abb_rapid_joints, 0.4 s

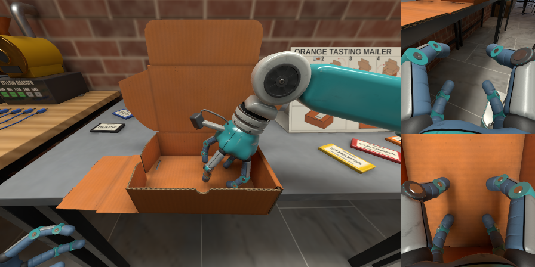R joints 48 30 -58 107 61 -80 120, 380 -39 805, 1 34 -94, 70 -67 -24, 64, tips 0 -39 123, 38 0 123, 0 38 123, -38 0 123. L joints -25 28 -7 94 123 -64 19, 248 242 726, 44 -89 -9, -61 -37 70, 64, tips 0 39 123, 39 0 123, 0 -38 123, -39 0 123. Torso joints 432. Base. Head 0 33. Camera 165 0 1045, 84 0 -54, 0 -100 0
T_ROB_R: MoveAbsJ [47.9,29.8,-58.0,106.6,60.6,-80.2,119.8], vmax, fine, tool0;
T_ROB_R: g_MoveTo 63.8;
T_ROB_R: Set_thumb [0.0,-38.7,123.4];
T_ROB_R: Set_index [38.5,0.0,123.2];
T_ROB_R: Set_middle [0.0,38.5,123.3];
T_ROB_R: Set_ring [-38.3,0.0,123.2];
T_ROB_L: MoveAbsJ [-25.1,28.4,-6.9,93.6,123.4,-63.7,18.7], vmax, fine, tool0;
T_ROB_L: g_MoveTo 63.7;
T_ROB_L: Set_thumb [0.0,38.6,123.4];
T_ROB_L: Set_index [38.5,0.0,123.1];
T_ROB_L: Set_middle [0.0,-38.4,123.1];
T_ROB_L: Set_ring [-38.7,0.0,123.2];
Set_torso [432.2];
Set_base [0.0,0.0,0.0];
Set_head [0.1,32.9];

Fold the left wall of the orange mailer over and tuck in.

T_ROB_R: MoveAbsJ [46.9,29.9,-58.4,106.2,59.9,-79.1,119.3], vmax, fine, tool0;
T_ROB_R: g_MoveTo 70.7;
T_ROB_R: Set_thumb [0.0,-38.9,123.5];
T_ROB_R: Set_index [38.0,0.0,123.1];
T_ROB_R: Set_middle [0.0,45.4,123.4];
T_ROB_R: Set_ring [-54.2,0.0,124.3];
T_ROB_L: MoveAbsJ [-20.5,28.8,-7.8,93.7,121.9,-61.2,23.2], vmax, fine, tool0;
T_ROB_L: g_MoveTo 64.0;
T_ROB_L: Set_thumb [0.0,38.9,123.5];
T_ROB_L: Set_index [38.9,0.0,123.2];
T_ROB_L: Set_middle [0.0,-38.8,123.2];
T_ROB_L: Set_ring [-38.3,0.0,123.4];
Set_base [0.2,0.0,0.0];
Set_head [-0.1,32.9];
